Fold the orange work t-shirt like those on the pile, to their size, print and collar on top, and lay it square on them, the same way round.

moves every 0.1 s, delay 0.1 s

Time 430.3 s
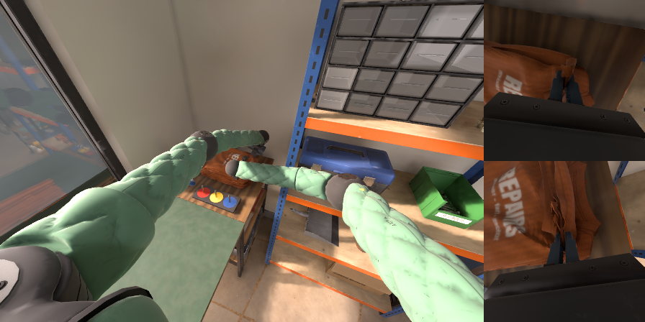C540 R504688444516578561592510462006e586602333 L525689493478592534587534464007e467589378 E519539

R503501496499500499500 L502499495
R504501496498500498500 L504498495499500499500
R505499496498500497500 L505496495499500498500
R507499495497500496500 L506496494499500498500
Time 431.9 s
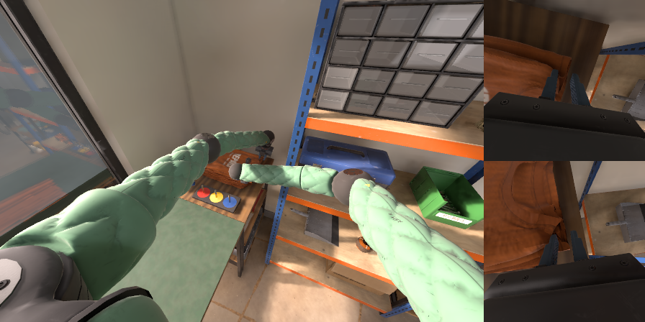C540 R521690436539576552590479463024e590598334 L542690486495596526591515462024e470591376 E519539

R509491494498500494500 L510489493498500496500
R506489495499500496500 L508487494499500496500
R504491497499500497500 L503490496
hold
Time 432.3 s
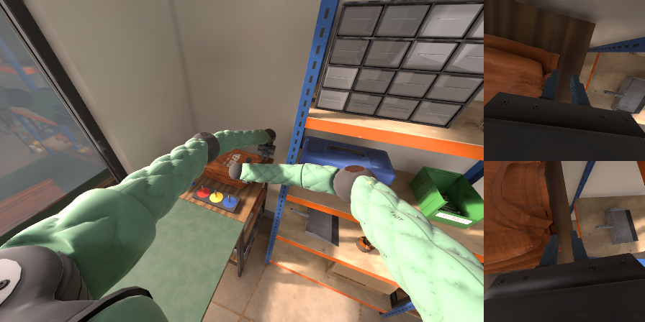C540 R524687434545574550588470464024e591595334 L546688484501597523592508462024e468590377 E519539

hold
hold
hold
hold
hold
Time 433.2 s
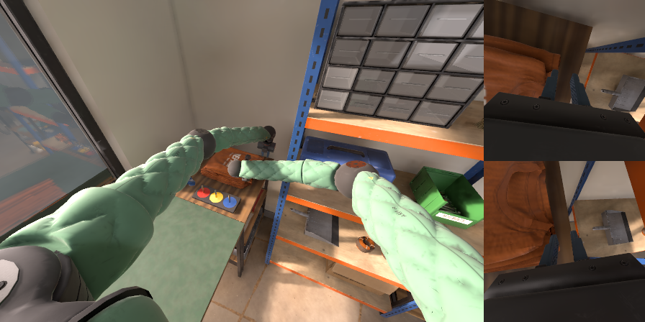C540 R523682433546573550588469464024e591592335 L545682484502597523592507462024e465588378 E519539

R488469502500500502500 L490467501
R486471503501501503500 L488470502500500501500
R483473504501501504500 L485471504501500502500
R479473505502500506500 L483472504501500503500
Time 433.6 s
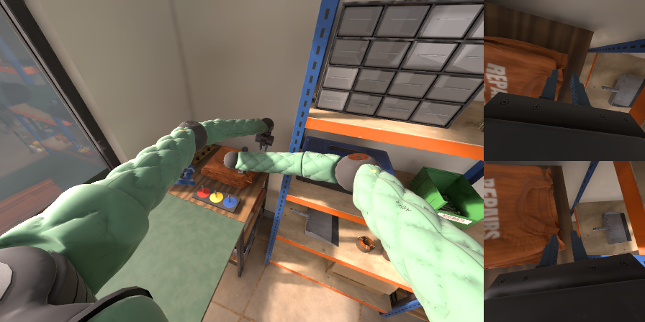C540 R518670435545574550588472463024e590586337 L541670485501597524592508462024e458581380 E519539

R475473507502500508500 L476473505501500504500
R472472508503500510500 L474472507502500504500
R470474508503500511500 L471473508502500504500
R471475509503501512500 L471475508502500505500
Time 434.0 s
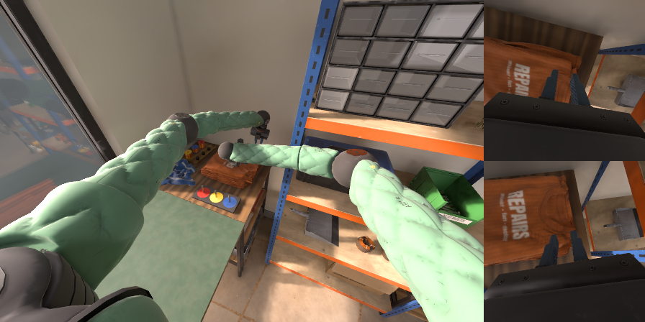C540 R507659439535578552591484462024e587583338 L531659488496597526591514462024e450574382 E519539

R481484505502500508500 L482483504
R493492501
hold
hold
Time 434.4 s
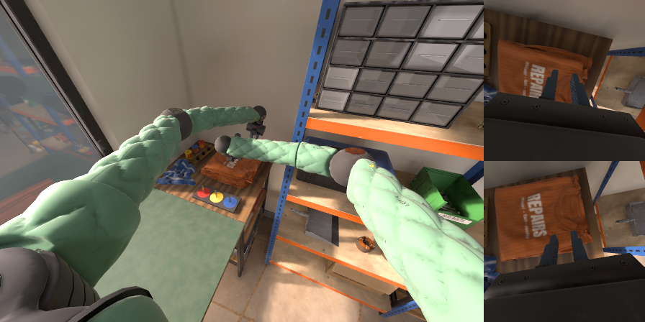C540 R501654441528579554592493462024e586582339 L525654491493596527591517462024e446570382 E519539

R498497490501500500503 L493497500500500500496
R494494481501500500505 L485495501500500500492
R493493476 L478495500
R495493475500501500503 L477496498501500500497
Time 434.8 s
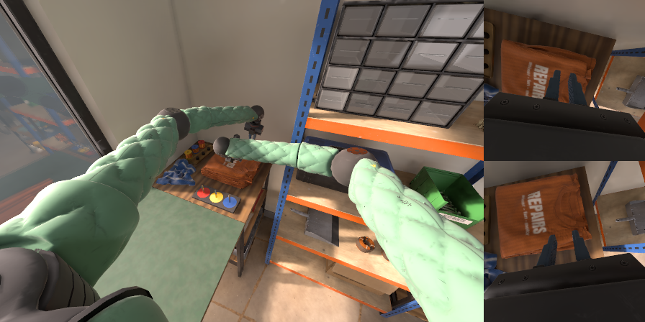C540 R498653436528579555592493462029e586582338 L521654491493596527591517462016e443569382 E519539

R496494474500501500500 L475497497
R497494472500500500505e502500500 L473498498500500500496
R497494469 L467500496
R498494467499500500506 L462503493
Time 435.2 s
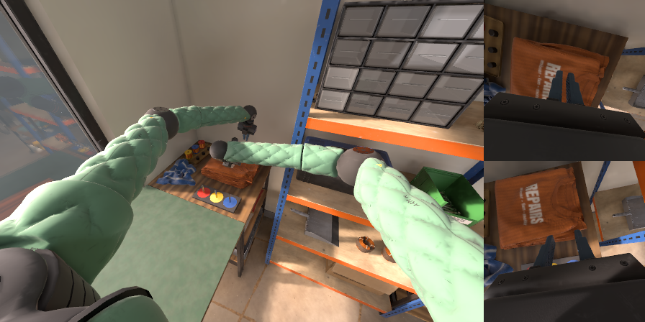C540 R497651426528579555592493462038e591581338 L510654491493596527591517462009e434568382 E519539

R498495463497501501500 L453507490499500500500
R499495461496501502506 L449511487498500500491e473508494
R500495459495500502500 L446515485
R502496458495500502506 L448516485498499500500
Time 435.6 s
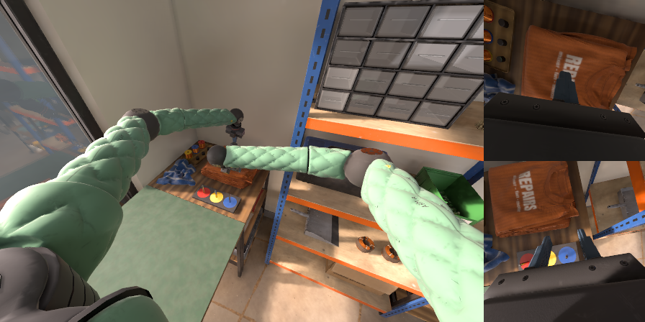C540 R496650411527581552592494461050e596581337 L490658487493596526591517462000e417569379 E519539

R503497460495501502500 L454517485
R502496463495501502505 L462517486498500501500
R502495468496501501500 L467519487497500501500
R500495472497500501505 L473519488497500500500
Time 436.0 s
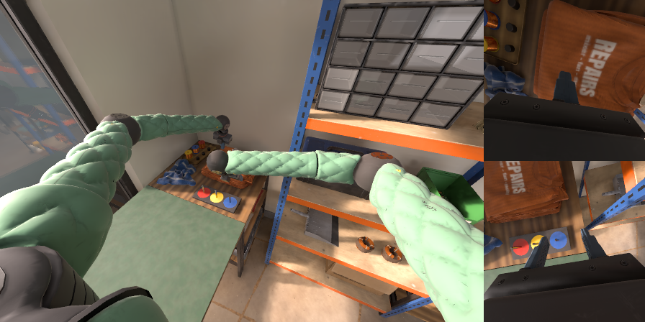C540 R497649395525585546592494461061e603583335 L472666482492597523591516462000e402571374 E519539

R499495477 L477520489497499500500
R499494479499500500506 L479521490
R498493481 L485520492498500500500
R498493483500500500504 L488519493
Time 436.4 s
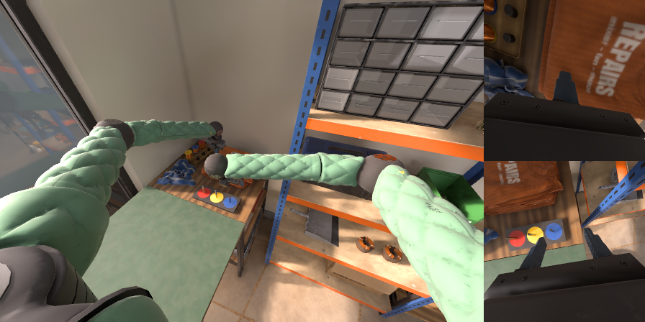C540 R496647386525586544592493461072e605584334 L462676478492598520591515462000e396575371 E519539

R499493485 L493517495
R499494487 L497514497
R499495490 L500513497
R500496493 L500512498
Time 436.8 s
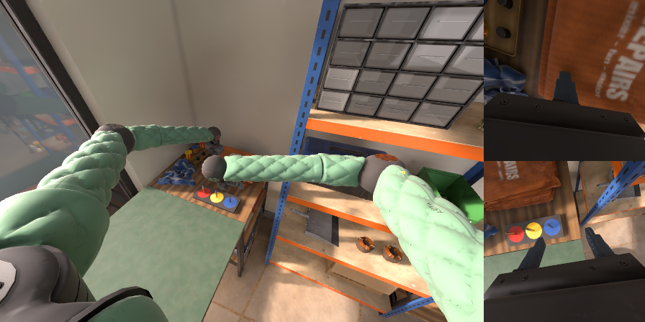C540 R495645381525586544592494461076e605584334 L459684477493598519591514462000e396578370 E519539

R500497496 L500509499
L500507499
L501506498
L501505498
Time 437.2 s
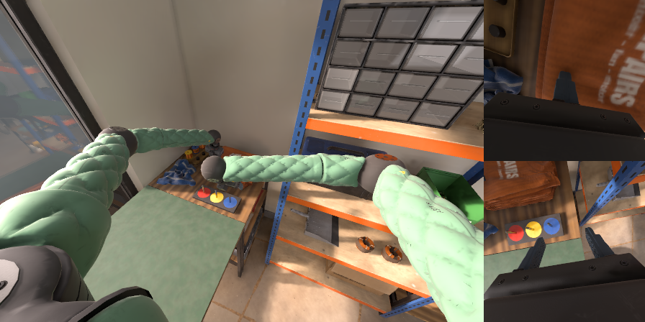C540 R495644380525586544592493461076e605584334 L459688477493598519591514462000e397581370 E519539

L501503498
L500502498
hold
hold
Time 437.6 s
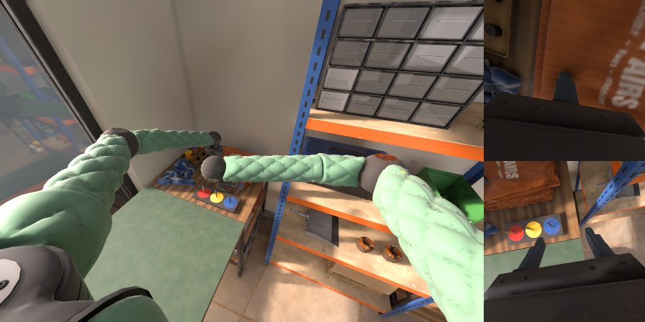C540 R495644380525586544592493461076e605584334 L459691477493598519591514462000e398582370 E519539

hold
hold
hold
R500499498
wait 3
L501498499
L501499499
hold
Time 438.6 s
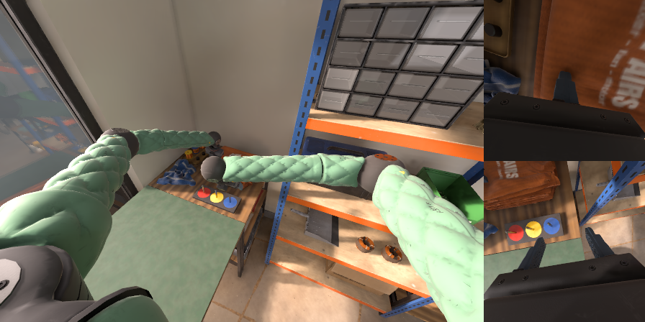C540 R495644380525586544592493461076e605584334 L459691477493598519591514462000e398583370 E519539

L500499498
L499499498e514505506
Re496498502 L498499498
L497498499
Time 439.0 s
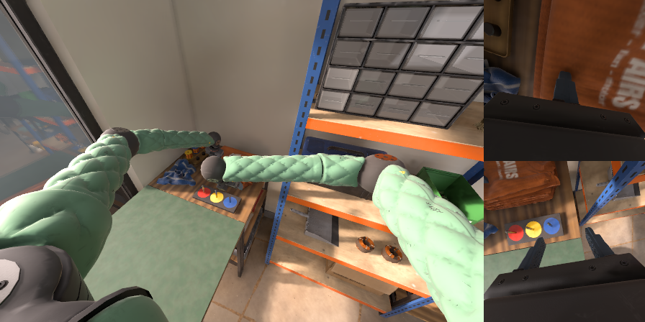C540 R495644380525586544592493461076e605584334 L459691477493598519591514462000e398582370 E519539

L495498498
L494498498
L494498498
L495498498
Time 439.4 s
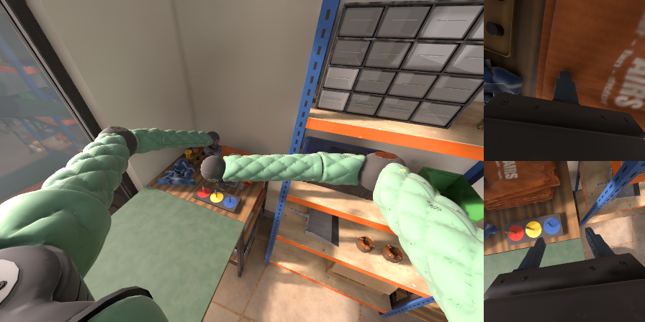C540 R495644380525586544592493461076e605583334 L457691477493598519591514462000e397581370 E519539

L496498498
L496498498
L497498498
L498498498
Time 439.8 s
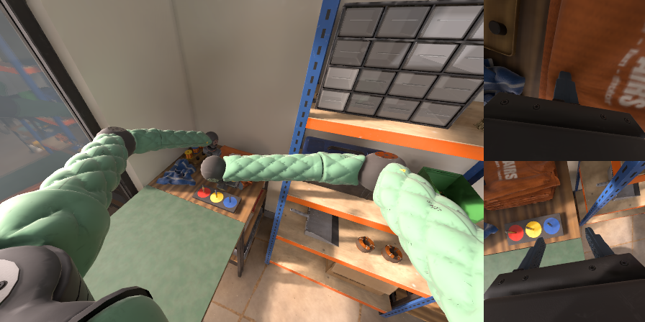C540 R495644380525586544592493461076e605583334 L455691477493598519591514462000e396581370 E519539

hold
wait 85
L500499498
L500500498
L500501499
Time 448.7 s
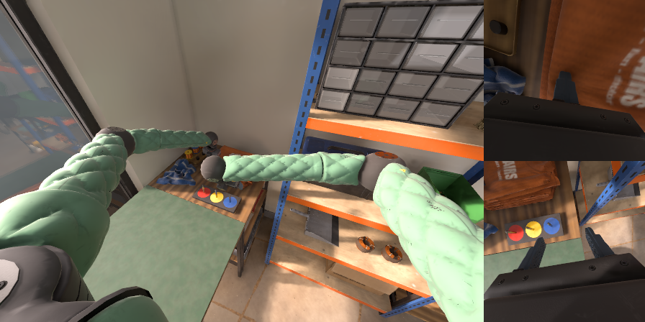C540 R495644380525586544592493461076e605583334 L455691477493598519591514462000e395581369 E519539

L500501499
L500501498
hold
hold
hold
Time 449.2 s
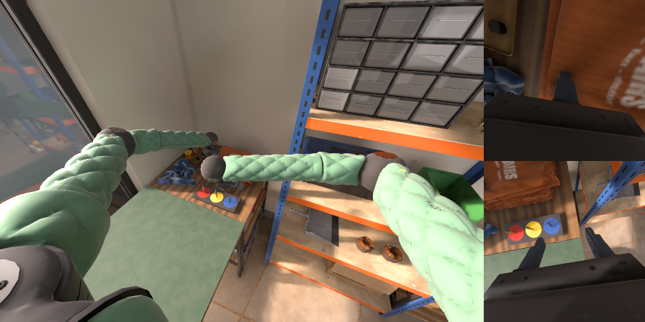C540 R495644380525586544592493461076e605583335 L455691477493598519591514462000e395582370 E519539

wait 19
L499500498
L497500498
L496500498
L494500498
L493500498
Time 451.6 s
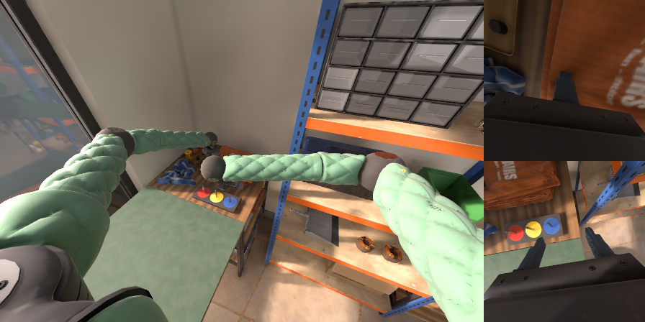C540 R495644380525586544592493461076e605583335 L454691477493598519591514462000e395582369 E519539

L493500498
L493500498
L493500498
L494500498
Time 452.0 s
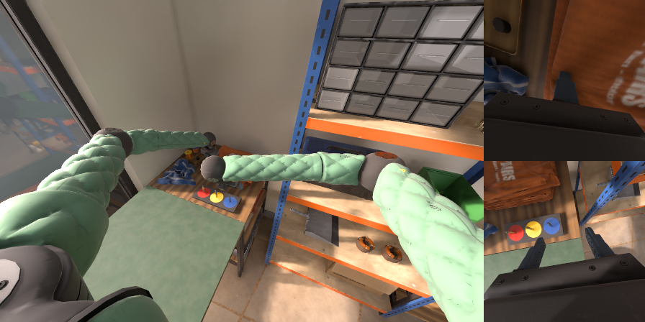C540 R495644380525586544592493461076e605583335 L451691477493598519591514462000e393581369 E519539

L496500498
hold
hold
hold
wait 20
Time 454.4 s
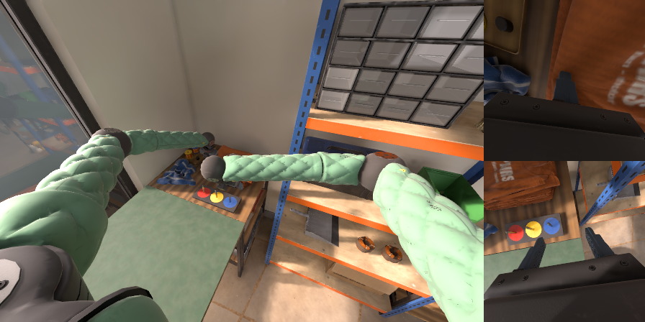C540 R495644380525586544592493461076e605583335 L450691477493598519591514462000e392581368 E519539

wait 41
L500495498
L500489498
L500484498
L502479498500500500510
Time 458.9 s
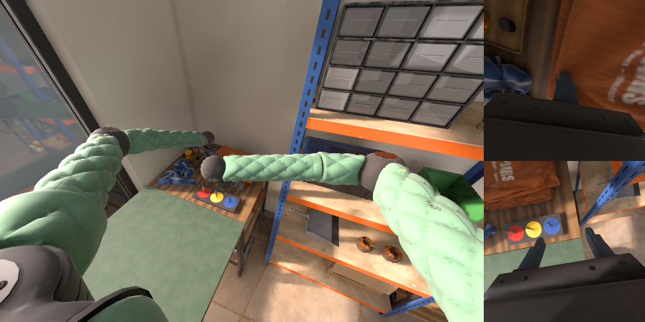C540 R495644380525586544592493461076e605583334 L450689476493598519591514462000e392580368 E519539

L503474497500500500508
L505468496501500499519
L507464494502500498500
L508460493503500497527
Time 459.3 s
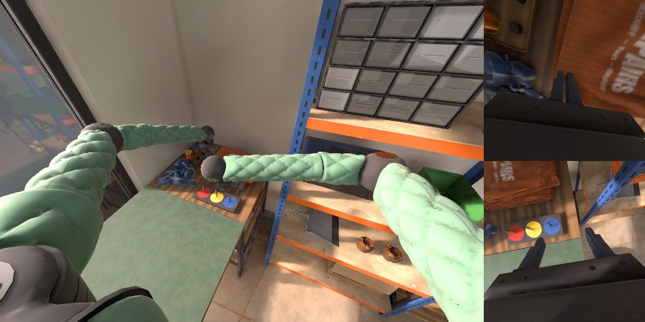C540 R495644380525586544592493461076e605583334 L451679475494598519591514462006e388576367 E519539

L509459493504501497500
L509461492504501496512e494488499
L509463491504501496500
L510465491504500496512
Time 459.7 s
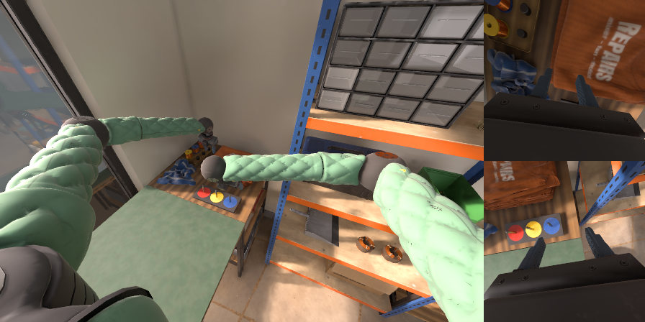C540 R495644380525586544592493461076e605582335 L454662473499597525592511462045e381569364 E519539

L511466490504500496500
L511467490504501496513
L511467489504501496500
L512468488505500495513
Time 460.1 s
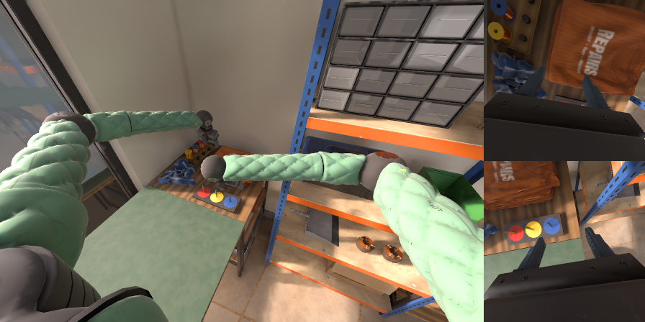C540 R495644380525586544592493461076e605582335 L459649470505595531592508461070e374564361 E519539

L512468487505500495500
L512469486505501495513
L514469486506501495500e493494495
L514471486506500495514e496495497
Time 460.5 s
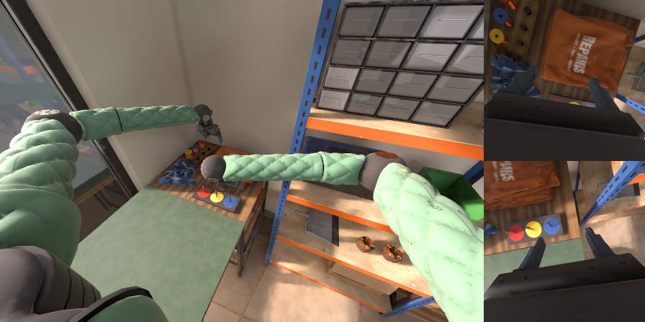C540 R495644380525586544592493461076e605582335 L463636465511592538592504461096e368561357 E519539

L515470485506500494500e496496497
L514472485506500494500
L509484489
hold
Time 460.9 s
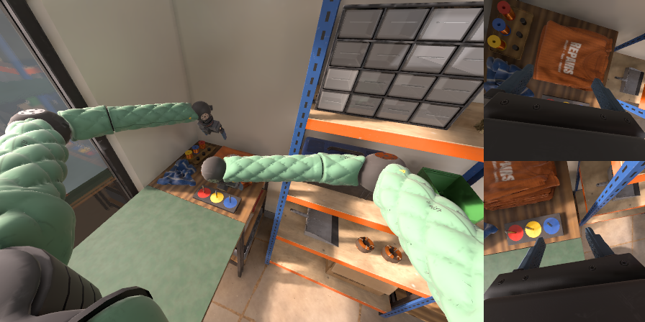C540 R495645380525586544592493461076e605583335 L469627459518587546592501462110e364559353 E519539

hold
L501499499
hold
hold
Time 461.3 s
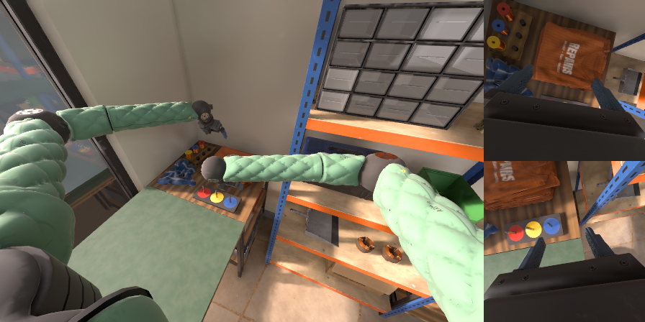C540 R495645380525586544592493461076e605583334 L469626459519587546592500462110e363558352 E519539

hold
hold
hold
hold
hold
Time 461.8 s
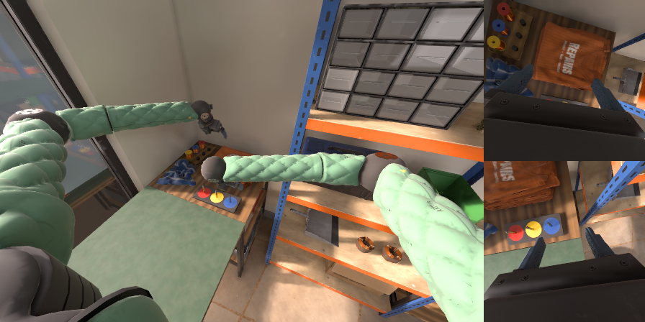C540 R495645380525586544592493461076e605583335 L469626459519587546592500462110e363558353 E519539

hold
hold
hold
hold
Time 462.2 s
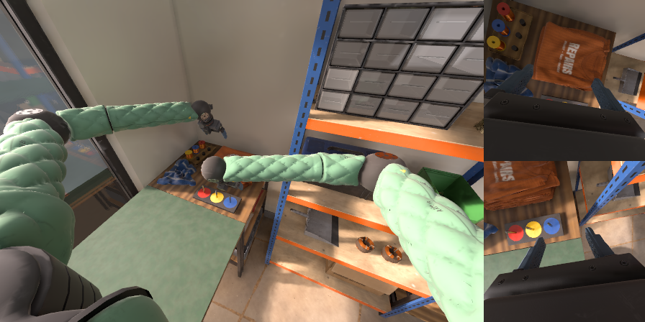C540 R495645380525586544592493461076e605583335 L469626459519587546592500462110e363558352 E519539

hold
hold
hold
hold
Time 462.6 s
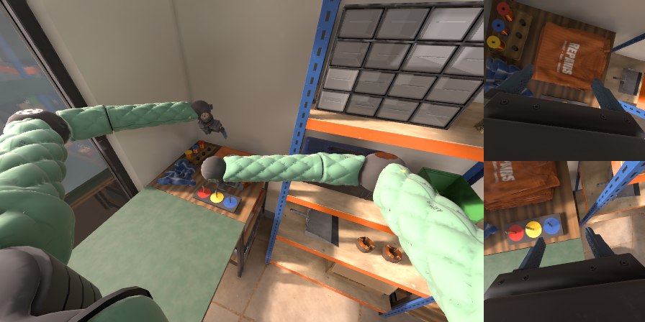C540 R495645380525586544592493461076e605583335 L469626459519587546592500462110e363558352 E519539

done
